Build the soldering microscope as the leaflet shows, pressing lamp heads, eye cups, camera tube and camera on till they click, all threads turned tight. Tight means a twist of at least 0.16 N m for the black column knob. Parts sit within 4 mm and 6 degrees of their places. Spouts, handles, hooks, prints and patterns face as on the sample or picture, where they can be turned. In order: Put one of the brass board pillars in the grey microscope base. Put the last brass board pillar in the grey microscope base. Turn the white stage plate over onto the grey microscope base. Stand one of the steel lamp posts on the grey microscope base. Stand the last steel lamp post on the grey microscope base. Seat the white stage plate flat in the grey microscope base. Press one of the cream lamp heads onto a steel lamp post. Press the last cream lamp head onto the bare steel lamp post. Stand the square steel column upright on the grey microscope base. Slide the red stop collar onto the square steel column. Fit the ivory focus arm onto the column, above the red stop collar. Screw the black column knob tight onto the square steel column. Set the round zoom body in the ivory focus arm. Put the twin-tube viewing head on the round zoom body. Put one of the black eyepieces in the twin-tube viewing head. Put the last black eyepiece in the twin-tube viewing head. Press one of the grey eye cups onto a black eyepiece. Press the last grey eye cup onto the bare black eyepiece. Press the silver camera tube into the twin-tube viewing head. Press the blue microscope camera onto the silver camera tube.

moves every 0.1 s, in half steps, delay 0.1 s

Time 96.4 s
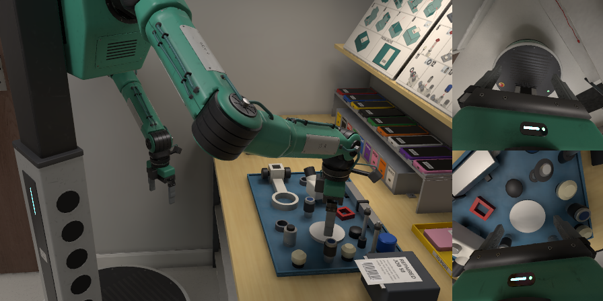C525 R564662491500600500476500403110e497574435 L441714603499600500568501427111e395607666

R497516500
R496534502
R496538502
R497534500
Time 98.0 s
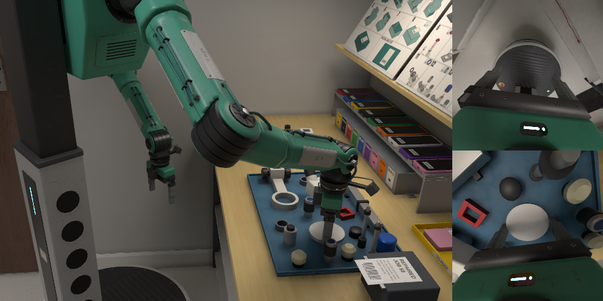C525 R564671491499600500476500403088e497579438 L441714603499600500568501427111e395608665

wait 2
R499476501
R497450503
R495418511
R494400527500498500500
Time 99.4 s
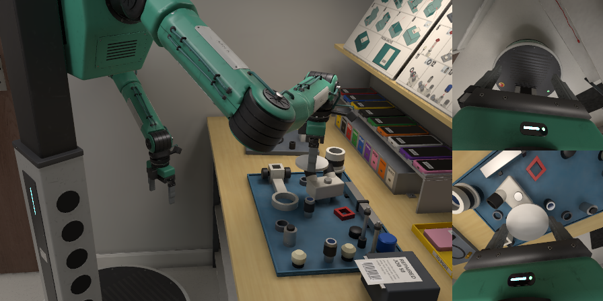C525 R557639532500600500481500402088e514576447 L441714603499600500568501427111e395608666

R474500629500496500500
R475504628
R475508628501496499500
R475510625501496499500
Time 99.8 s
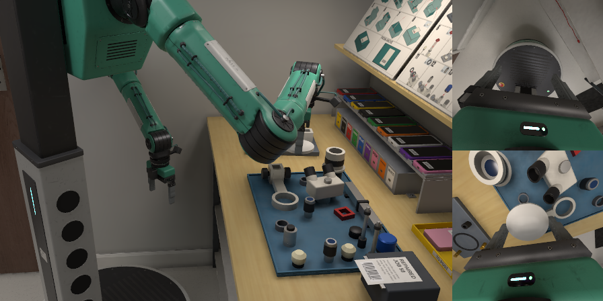C525 R552640560499600500483500401088e519593470 L441714603499600500568501427111e395608666

R475512625501496499500
R475516628
R475518625500496500500
R475518625
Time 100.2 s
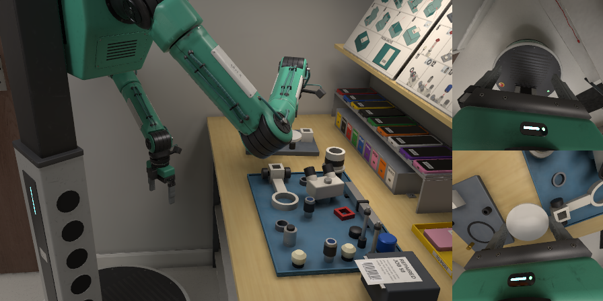C525 R547644588500600500486500401088e521604497 L441714603499600500568501427111e395608666

R475520625503496500500
R474524624
R476530621501496499500
R478536617
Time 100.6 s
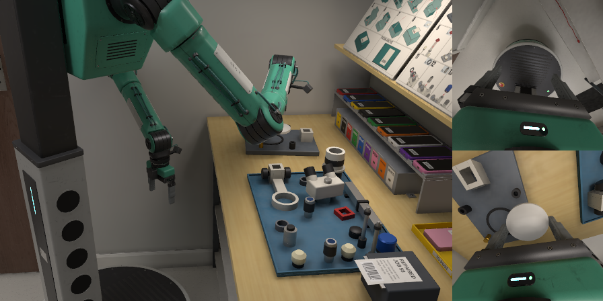C525 R542649616499600500489500401088e519607523 L441714603499600500568501427111e395608666

R481544595
R486552567503498500500
R492554531
R496548507e492500514
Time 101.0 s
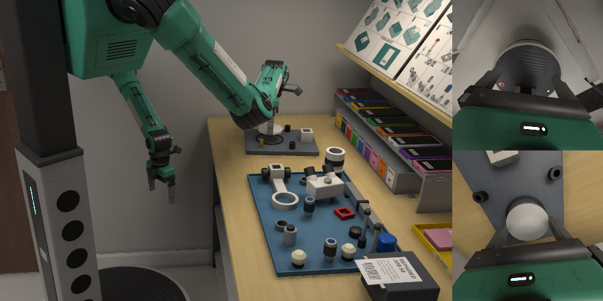C525 R539659635500600500491500400088e515606543 L441714603499600500568501427111e395608666

R498530496
hold
hold
hold
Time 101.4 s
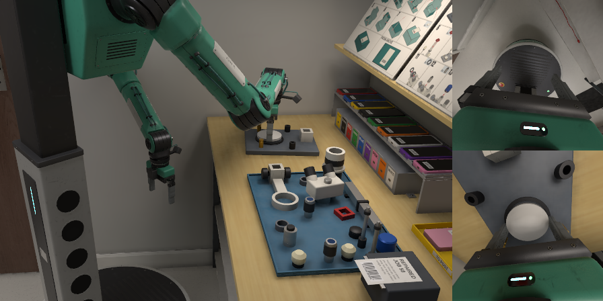C525 R539665635500600501491501400088e513606544 L441714603499600500568501427111e395608665

R499498499
hold
hold
R500498497
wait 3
R499500499
R497502500
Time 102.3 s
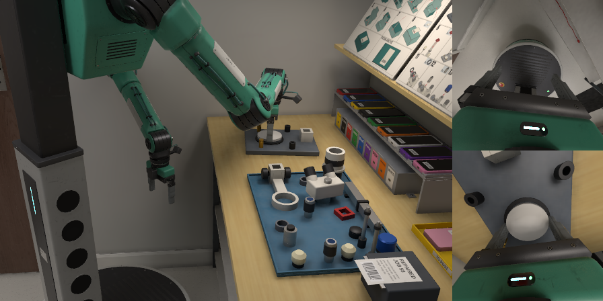C525 R539665635500600501490501400088e513606544 L441714603499600500568501427111e395608665

R497506500
R499508499
R499508499
R499508499
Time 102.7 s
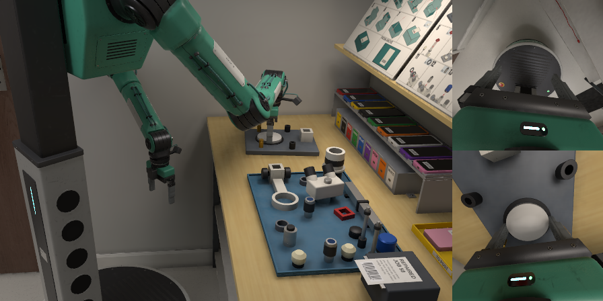C525 R539667635500600501490500400088e513607544 L441714603499600500568501427111e395608665

R499508499
R499512499
R499498499
hold
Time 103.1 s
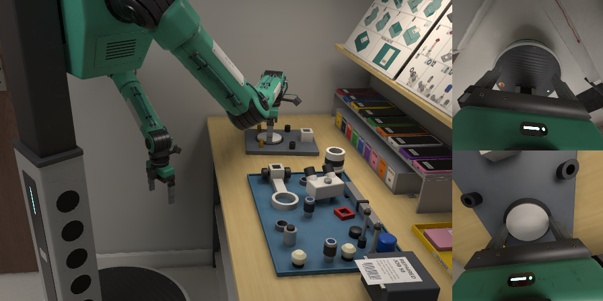C525 R539667635500600501491501400088e513607545 L441714603500600500568501427111e395608665

hold
hold
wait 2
R499498499500500500513
hold
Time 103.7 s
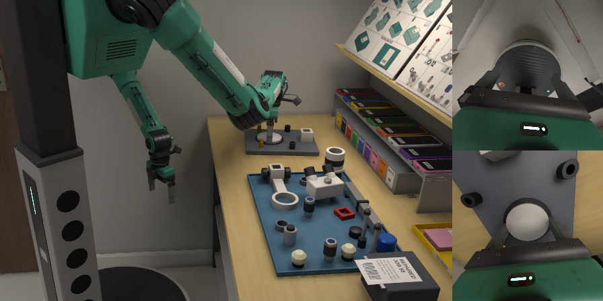C525 R539667635500600501490501400088e513607545 L441714603499600500568501427111e395608665

hold
hold
R500488494499500499460
R501468490499500499460
